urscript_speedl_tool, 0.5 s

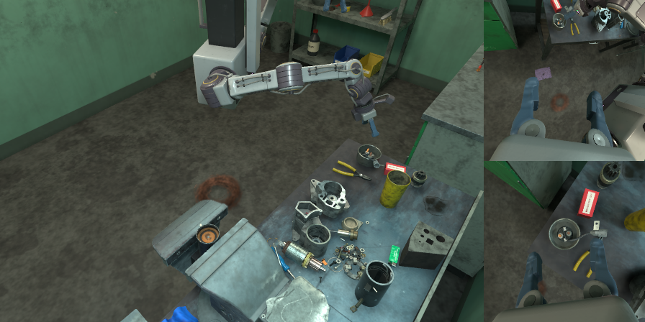R 462 759 968, 42 91 -4, 13 -10 -99, 72. L 356 468 1337, 4 84 -55, -90 -21 -38, 72. Base. Camera 919, -1 69 72, 100 1 0

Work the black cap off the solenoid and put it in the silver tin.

speedl(in_tool([0.000, 0.000, 0.000, 0.00, 0.00, 0.00]), a=5) # right
rq_move(0) # right
speedl(in_tool([0.000, 0.000, 0.000, 0.00, 0.00, 0.00]), a=5) # left
rq_move(0) # left
set_base([0.000, 0.000, 0.000])
